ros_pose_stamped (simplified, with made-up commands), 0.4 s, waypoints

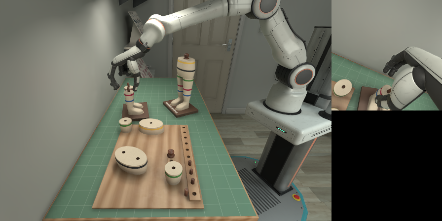R 789 -302 189, 6 -3 -100, 83 -55 6, 70, tips 21 21 177, 33 112 178, 9 113 178, -14 57 93, -30 55 85. Base. Camera 910 464 492, -34 -80 -50, -92 39 1
pose: {position: {x: 0.7891, y: -0.3017, z: 0.1890}, orientation: {x: 0.880, y: 0.473, z: 0.018, w: 0.024}}
gripper: {position: 0.0700}
thumb: {thumb_x: 0.0207, thumb_y: 0.0211, thumb_z: 0.1767}
index: {index_x: 0.0334, index_y: 0.1122, index_z: 0.1781}
middle: {middle_x: 0.0089, middle_y: 0.1126, middle_z: 0.1781}
ring: {ring_x: -0.0138, ring_y: 0.0569, ring_z: 0.0934}
little: {little_x: -0.0299, little_y: 0.0552, little_z: 0.0847}
base: {forward: 0.0000, left: 0.0000, turn_left: 0.000}

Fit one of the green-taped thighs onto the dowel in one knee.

pose: {position: {x: 0.8274, y: -0.2010, z: 0.1013}, orientation: {x: 0.922, y: 0.387, z: 0.014, w: 0.023}}
gripper: {position: 0.0715}
thumb: {thumb_x: 0.0208, thumb_y: 0.0202, thumb_z: 0.1767}
index: {index_x: 0.0334, index_y: 0.1128, index_z: 0.1781}
middle: {middle_x: 0.0088, middle_y: 0.1132, middle_z: 0.1780}
ring: {ring_x: -0.0138, ring_y: 0.0567, ring_z: 0.0934}
little: {little_x: -0.0300, little_y: 0.0561, little_z: 0.0839}
base: {forward: 0.0000, left: 0.0001, turn_left: 0.000}
